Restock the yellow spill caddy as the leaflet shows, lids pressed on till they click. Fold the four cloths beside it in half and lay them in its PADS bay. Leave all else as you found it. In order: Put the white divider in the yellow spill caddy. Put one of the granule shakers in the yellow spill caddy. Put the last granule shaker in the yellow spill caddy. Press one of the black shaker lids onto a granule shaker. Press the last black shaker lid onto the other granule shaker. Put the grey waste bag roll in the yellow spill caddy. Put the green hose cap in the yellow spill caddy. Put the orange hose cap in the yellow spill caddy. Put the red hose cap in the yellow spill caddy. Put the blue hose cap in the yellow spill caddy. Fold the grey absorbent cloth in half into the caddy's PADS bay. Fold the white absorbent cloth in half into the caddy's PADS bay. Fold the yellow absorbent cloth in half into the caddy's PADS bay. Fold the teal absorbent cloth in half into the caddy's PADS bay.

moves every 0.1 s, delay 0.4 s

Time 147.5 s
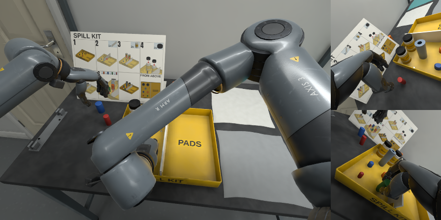C545 R484615306502599511508489599018t517530623i525565624m506565625r486559621e548533320 L439593355500600500438500422047t517485623i526422625m506422624r485421621e383567260 E489546

R500504499
R500504499
R500503499
R500503499
R500504499
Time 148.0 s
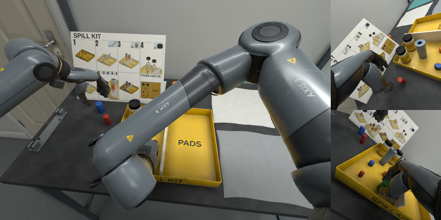C545 R484617306502599511508489599018t517530623i525565624m506565625r486559621e548534321 L439593355500600500438500421047t517485623i526422625m506422624r485421621e382567260 E489546

R500500500t501514496
hold
hold
R500500499
hold
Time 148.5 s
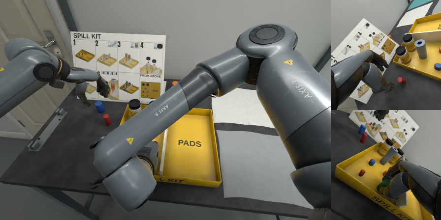C545 R484619306502599511508488599018t517531623i525565624m506565625r486559621e547535321 L439593355500600500438500422047t517485623i526422625m506422624r485421621e382567260 E489546

hold
hold
R500501499
R500502499
R500503499
R500504499
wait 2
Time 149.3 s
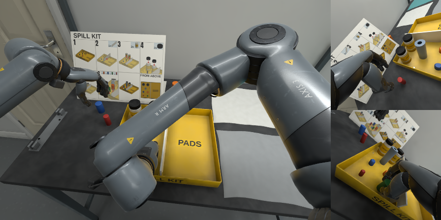C545 R484619306502599511508489599018t517531623i525565624m506565625r486559621e547535321 L439593355500600500438500422047t517485623i526422625m506422624r485421621e382567260 E489546

R500504500
hold
Rt504513497m500493498
hold
R500504499
hold
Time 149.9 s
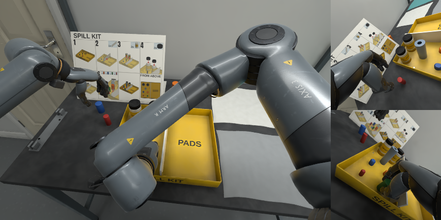C545 R484619306502599511508488599017t516531623i525565624m506566625r486559621e547535321 L439593355500600500438500422047t517485623i526422625m506422624r485421621e382567260 E489546

hold
Rt503516495i499489497m500491497
Rt504521492i499486495m500490496
Rt504522492i499485495
R500504500m500489496
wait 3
R500506500
R500508500
R500508500
R500508500t503522492i499486496m500491497
R500509500
hold
hold
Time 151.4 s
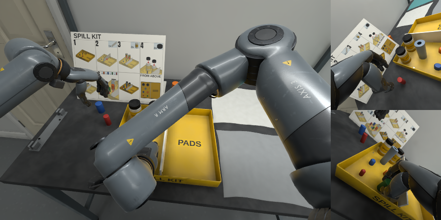C545 R484619307502599512508488599016t517532623i525565624m506566625r486559621e547535321 L439593355500600500438500422047t517485623i526422625m506422624r485421621e382567261 E489546

hold
R500509501
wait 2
R501509501
hold
R501509501
hold
R501508500
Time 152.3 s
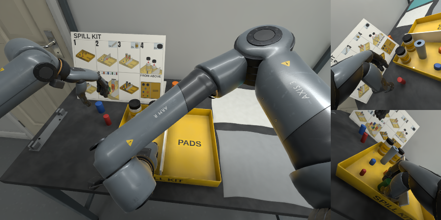C545 R484620307502599512508488599016t516533622i525565624m506567625r486559621e546536321 L439593355500600500438500422047t517485623i526422625m506422624r485421621e382567261 E489546

hold
hold
R500501501500500500500
R501502501
R501502501
R501500500
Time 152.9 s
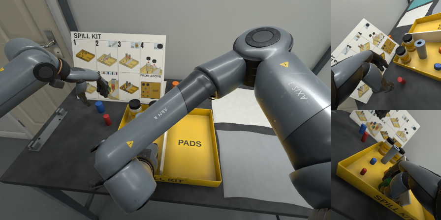C545 R484621306501599512508488599016t516533622i525565624m506567625r486559621e546536321 L439593355500600500438500422047t517485623i526422625m506422624r485421621e382567260 E489546

R501498500
R500497500
hold
R500499500
hold
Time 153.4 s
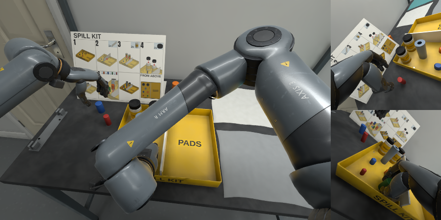C545 R484620306501599511508488599016t516533623i525565624m506567625r486559621e546536321 L439593355500600500438500422047t517485623i526422625m506422624r485421621e383567260 E489546

hold
hold
R500499500
hold
R500499500
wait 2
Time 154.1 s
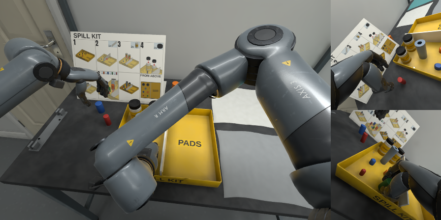C545 R484620306501599512508488599016t517533623i525565624m506567625r486559621e547535321 L439593355500600500438500422047t517485623i526422625m506422624r485421621e383567260 E489546

hold
hold
R500499500
hold
R500499500
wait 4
R501499500
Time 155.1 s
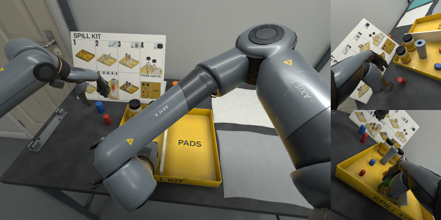C545 R484619306501599512508488599016t517533623i525565624m506567625r486559621e547535321 L439593355500600500438500422047t517485623i526422625m506422624r485421621e383567260 E489546

R501498500
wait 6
R500501500
R500502500
R500502500
R500502500
hold
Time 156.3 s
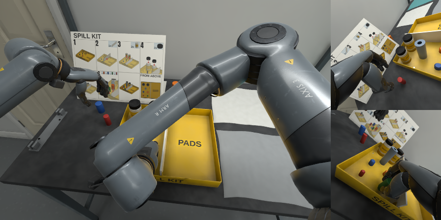C545 R484618306501599512508488599016t517533623i525565624m506567625r486559621e547535321 L439593355500600500438500422047t517485623i526422625m506422624r485421621e383567260 E489546

R500501500
R500502500t502522492
hold
R500501500
R500502499
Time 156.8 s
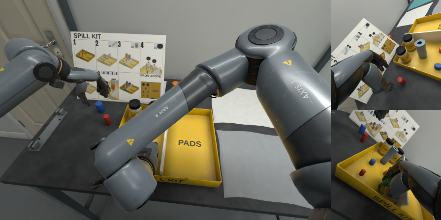C545 R484619306501599512508488599016t517533623i525565624m506567625r486559621e547535321 L439593355500600500438500422047t517485623i526422625m506422624r485421621e383567260 E489546

hold
R500501500
R500502500
R500503500
R500500500
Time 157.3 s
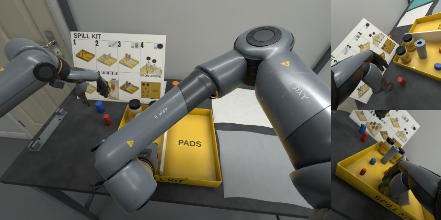C545 R484620306501599512508488599016t515533623i525564624m506567625r486559621e546536321 L439593355500600500438500422047t517485623i526422625m506422624r485421621e383567260 E489546

hold
Rt505522492m500489496
hold
hold
hold
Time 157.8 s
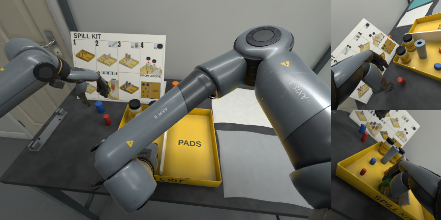C545 R484620306501599512508488599016t515533623i525564624m506567625r486559621e546536321 L439593355500600500438500422047t517485623i526422625m506422624r485421621e382567260 E489546

R500501500
R500504500
R500506500
R501508500
R501509500
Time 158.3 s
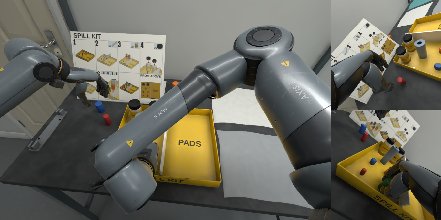C545 R484620306501599512508488599016t516533623i525564624m506567625r486559621e546536321 L439593355500600500438500422047t517485623i526422625m506422624r485421621e382567260 E489546

R500509500
R500509500
R501509500
R501510500
hold
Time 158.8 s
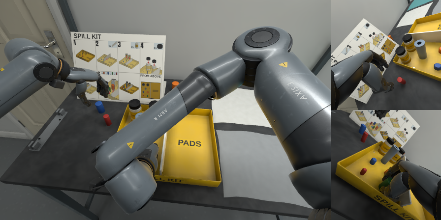C545 R484621307501599512508488599016t516533623i525564624m506567625r486559621e546536321 L439593355500600500438500421047t517485623i526422625m506422624r485421621e382567261 E489546

hold
R501510500
hold
R501510499
R501509499
hold
R501510499
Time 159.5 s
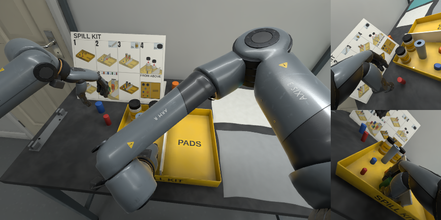C545 R484622307501599512508488599016t516533623i525564624m506567625r486559621e546537321 L439593355500600500438500422047t517485623i526422625m506422624r485421621e382567261 E488546

hold
hold
R500502500t504520492i499488496m500490497
R501503499t503518493i499489496
R501502499t503516494i499490497m500491497
R501499498t503515495i499491497
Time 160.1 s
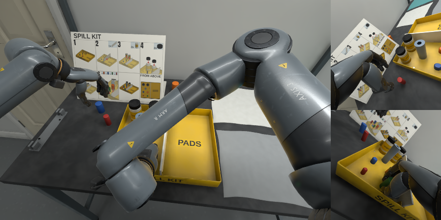C545 R484622307501599511508489599016t516533623i525564624m506567625r486559621e546537322 L439593355500600500438500422047t517485623i526422625m506422624r485421621e382567261 E489546

R501499498i499491498m500492498
Rt502514496i499491498
hold
Rt502513496i499491497
Rt501510497i500494498m500494498
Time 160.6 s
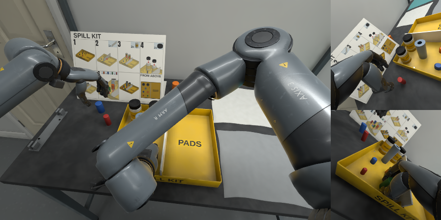C545 R484622306501599511508489599016t516532623i525564624m506567625r486559621e546536321 L439593355500600500438500422047t517485623i526422625m506422624r485421621e383567260 E489546

R500499499t500503499i500498499m500498499
R500498499t500499500i500501500m500501500r500501500
R500497499t500499500i500501500m500501500r500502500
R501497499t500498500i500502500m500502500r500503500
Rt500497500i500502500m500502500r500503500
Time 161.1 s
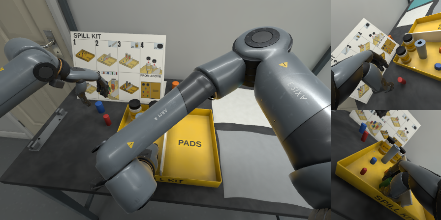C545 R484622306501599511508489599017t516532623i525564625m506567626r486559621e546536321 L439593355500600500438500421047t517485623i526422625m506422624r485421621e383567260 E489546

R500498500t500493500i501505500m500505499r499507500
Rt500491500m500503499r499509500
Rt501490500i500502500m500500499
Rt501490501
Rt501490501
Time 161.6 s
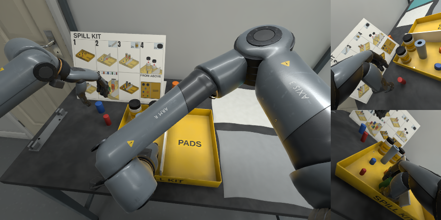C545 R484621306501599511508489599021t516531623i525567625m506570626r486562621e547536321 L439593355500600500438500421047t517485623i526422625m506422624r485421621e383567260 E489546

Rt501489501
hold
Rt500489501
R499496496t500488501
R499491496
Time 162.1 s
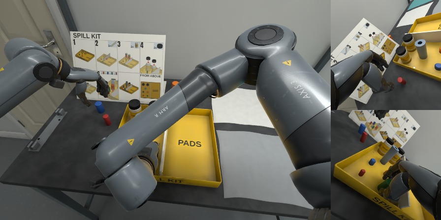C546 R484620307502599511508488599028t517526623i526571625m506571625r485571621e547535320 L439593355500600500438500422047t517485623i526422625m506422624r485421621e382567260 E489546

R500489496t500488501
R500490497
R500490498t500494501
R500490499t500496501
R500490500t500499501
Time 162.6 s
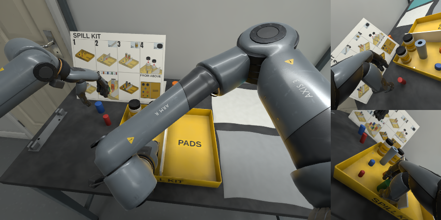C546 R484618307501599511508489599033t517521623i526571625m506571625r485571621e547534320 L439593355500600500438500422047t517485623i526422625m506422624r485421621e382567260 E489546

R500490500t500503500
R501494500t500507499
Rt500507499
R500500500
hold
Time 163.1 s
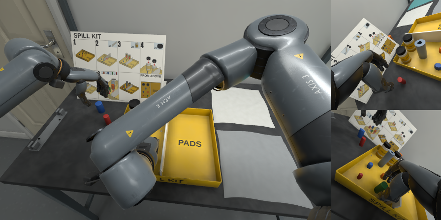C545 R484613306501599511508488599039t517515625i526571625m506571625r485571621e549531320 L439593355500600500438500422047t517485623i526422625m506422624r485421621e383567260 E489546

R500498500t500498500i500503500m500503500r500503500
R500490500t500492500i501509500m500509500r499509500
R500481500t500491500i501510500m500510500r499510500
R503475501m500507500
R507473503499500500500
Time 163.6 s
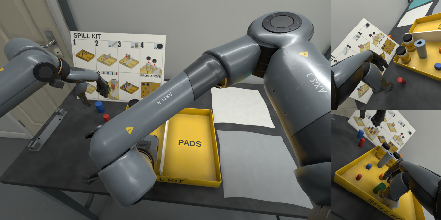C545 R484611306502599512508488599032t517522624i526571625m506571625r485571621e549530320 L439593355500600500438500422047t517485623i526422625m506422624r485421621e383567260 E489546

R516480510498499500500
R525490516496499500500
R530495520496499501500
R532497521496498501500
R532497520496498500500
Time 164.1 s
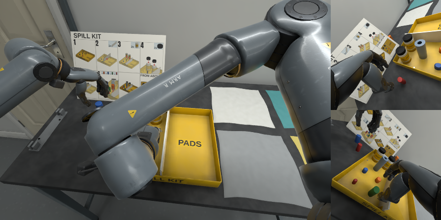C545 R486601307501599511508489599051t517514624i527581625m506581625r484581621e555524318 L439593355500600500438500422047t517485623i526422625m506422624r485421621e383567260 E489546

R531497520496498500500
R528498523497498500500
R525499526497499500500
R518500530498499500500
R512501534
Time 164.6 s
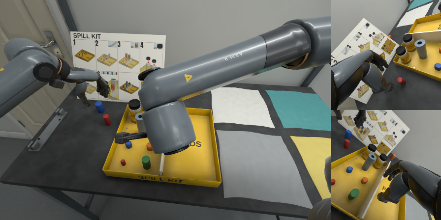C545 R501597317500600504505496600051t517513624i527581625m506581625r484581621e582522310 L439593355500600500438500422047t517485623i526422625m506422624r485421621e382567260 E488546

R509501536
R508501536500499500500
R508501536
R509501536
R509501536501499500500
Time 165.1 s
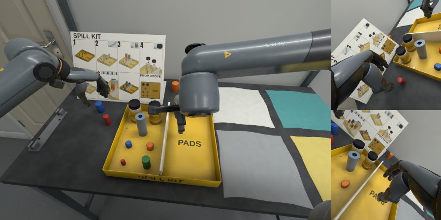C545 R513597333500600499502501600051t517513624i527581625m506581625r484581621e599524300 L439593355500600500438500421047t517485623i526422625m506422624r485421621e382567260 E488546

R508502536e498502503
R508502536e497501504
R508501536501499501500
R509501535
R509501535500499500500
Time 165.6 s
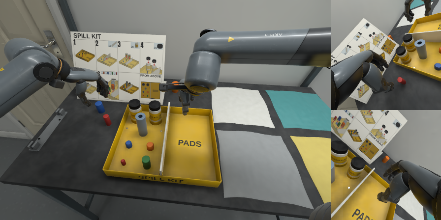C545 R518598353500600499500501600051t517513624i527581625m506581625r484581621e600527300 L439593355500600500438500421047t517485623i526422625m506422624r485421621e382567260 E488546

R507502535500499500500
R504503535
R498505535
R492507534
R489508534
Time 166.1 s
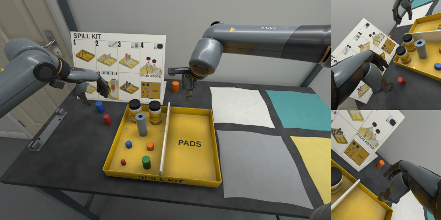C545 R522599373500600499498501600051t517513624i527581625m506581625r484581621e597529303 L439593355500600500438500421047t517485623i526422625m506422624r485421621e382567260 E489546

R488509533
R487510533
R487510533
R487512529
R488515524
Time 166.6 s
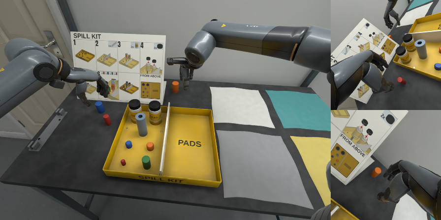C545 R521602392500600499498501600051t517513624i527581625m506581625r484581621e588534311 L439593355500600500438500421047t517485623i526422625m506422624r485421621e382567260 E488546

R491515515
R494513506
R498507501
hold
hold
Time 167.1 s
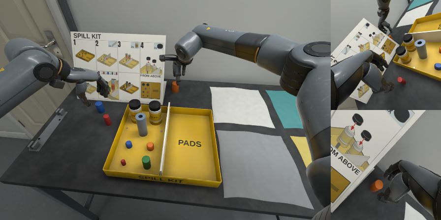C545 R514609409500600499498501600051t517513624i527581625m506581625r484581621e573542319 L439593355500600500438500421047t517485623i526422625m506422624r485421621e383567260 E489546

hold
R499506500t500501500r500498500
R500513499i500498500m500498500
R500516499
R500514499
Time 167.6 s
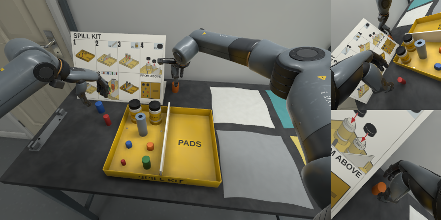C545 R513612411500600500498500600051t517513624i527581625m506581625r484581621e570545320 L439593355500600500438500422047t517485623i526422625m506422624r485421621e382567260 E488546

R501508499
R501502500
hold
hold
Rt500502500i500497500m500497500r500497500
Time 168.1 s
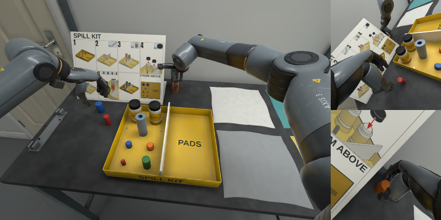C545 R512618410500600500498500600049t517514624i526579625m506580625r484580621e569547320 L439593355500600500438500422047t517485623i526422625m506422624r485421621e382567260 E488546

Rt500508500i499492500m500491500r501492500
Rt500501500i500498500m500498500r501494500
Rt500505499i500498499m500499499r501494500
Rt499501500i500498500m500497500r500499500
Rt500504500i500496500m500495500r500496500
Rt500504500i500496500
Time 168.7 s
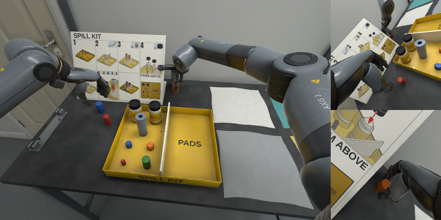C545 R513619410500600500498500600040t517518624i526574625m506574625r485575621e569547320 L439593355500600500438500422047t517485623i526422625m506422624r485421621e383567260 E489546

Rt500505500i500496500m500496500
Rt499500500i500501500m500499500
Rt500504500i500498500m500499500
Rt501508498i500496499m500498499r500496500
Rt501509498i500495499m500497499r500495500
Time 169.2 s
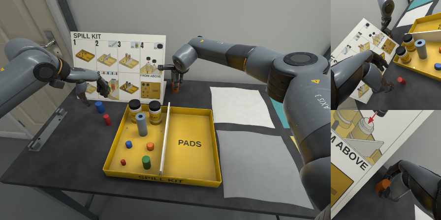C545 R513619410500600500498500600032t517522624i526571624m506570625r485569621e569547320 L439593355500600500438500422047t517485623i526422625m506422624r485421621e382567260 E489546

Rt500506498
Rt500505499m500497499
Rt500506499i500496499
hold
hold
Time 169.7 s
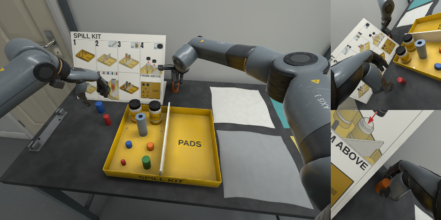C545 R513619410500600500498500600027t517525623i526569624m506569624r486565621e569547320 L439593355500600500438500422047t517485623i526422625m506422624r485421621e382567260 E489546

R500490499t501507499
R501479499i500496500
R504471495m500497500
R506470489i500495499m500496499r500499500
R510472482t501508498i500494498e521479491
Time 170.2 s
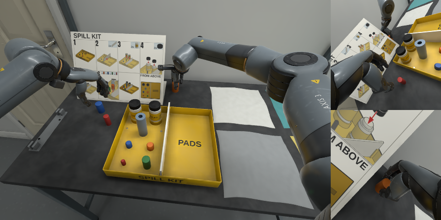C545 R513619410500600500498500600027t516525623i526569624m506569624r486564621e569547320 L439593355500600500438500422047t517485623i526422625m506422624r485421621e382567260 E489546

R513478475i500494499e526478487
R514481471t501510498e528482485
R514482469
R511485467
R507489466500501500500
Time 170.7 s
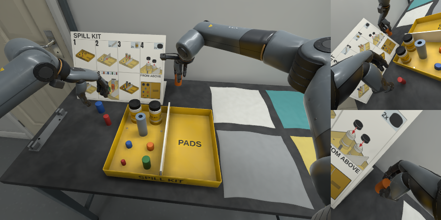C545 R516604404500600500498500600027t517525623i525568624m506568624r486563621e576539317 L439593355500600500438500422047t517485623i526422625m506422624r485421621e383567260 E489546

R502493464500502500500t501508498
R500495462500503500500
R499496461500503500500t501507499i500495499
R499496461500503500500
R499496462501503499500t501509499
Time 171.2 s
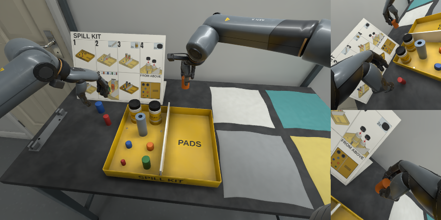C545 R522596387500600501499499600027t517525623i525569625m506568624r486563621e591531308 L439593355500600500438500422047t517485623i526422625m506422624r485421621e382567260 E489546

R498496462501503499500
R496497462500503500500t501507499i500496499
R494498463500502500500t501505499i500497499m500498500
R491499464t500504499i500498499e500493497
R488500464t500503500e496492500
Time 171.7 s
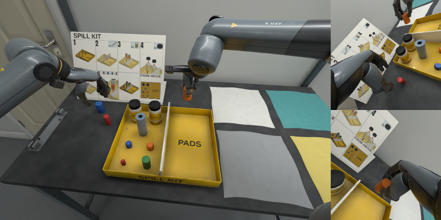C545 R521594365500600503505497600027t517525624i525568625m506568624r486563621e599527301 L439593355500600500438500422047t517485623i526422625m506422624r485421621e382567260 E488546

R486500464t500502500i500498500
R485500464t500504499
R485500464
R485500465t500503499
R483500469i500499500m500499500
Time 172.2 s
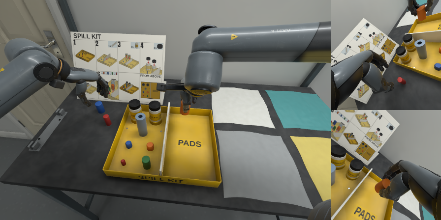C545 R517593345500600504507496600028t517524624i525569624m506568625r486563621e600523298 L439593355500600500438500422047t517485623i526422625m506422624r485421621e382567260 E488546

R479501475
R471502486t501504499i500498499
R465502496m500498499
R462502500
R463504501t501507499i500496499m500497499
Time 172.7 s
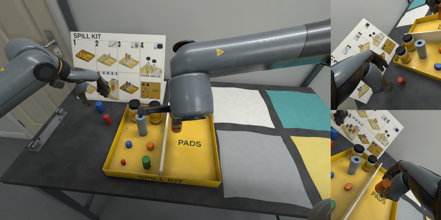C545 R508593327500600504507496600028t516524623i526569625m506568625r486563621e594521303 L439593355500600500438500422047t517485623i526422625m506422624r485421621e382567260 E489546

R472511501t501510498i500495499m500497499
R483521501
R493530501t500510498i500494499m500496499
R499534500e489512506
R500527500e492510504
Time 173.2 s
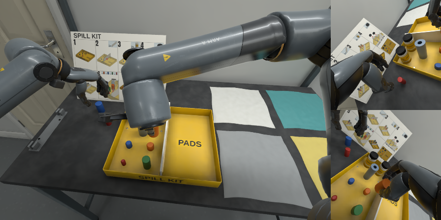C545 R489595324500600503507497600027t517524623i525569624m506568625r486563621e574522314 L439593355500600500438500421047t517485623i526422625m506422624r485421621e383567260 E488546

R500517500
R500508499t501509499i500495499
Rt501508499
R501500500t501507499i500496499m500497499
Rt501505499i500497499
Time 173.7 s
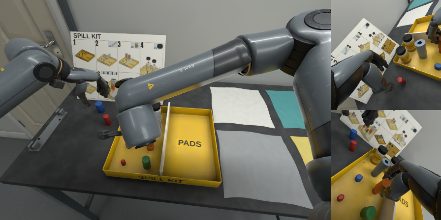C545 R486610325500600503507497600027t516525623i525568624m506568625r486563621e565529318 L439593355500600500438500422047t517485623i526422625m506422624r485421621e382567260 E488546

Rt501503499i500498499m500498499
Rt501502500i500499500
R501500500501500500500t501504499i500498500
Rt501508499i500496500
R501501499501500499500t500509498m500498499
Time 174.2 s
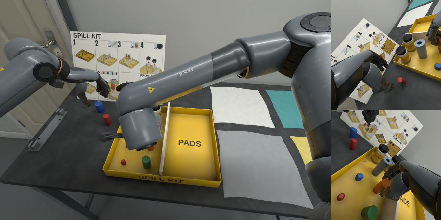C545 R486611325500600503507497600027t516524624i525568624m506568625r486563621e565530319 L439593355500600500438500421047t517485623i526422625m506422624r485421621e382567260 E489546

R501502499t500508498
R500503500t500506499m500497499r500499500
R500503500t501505499
R500504500
R500504500
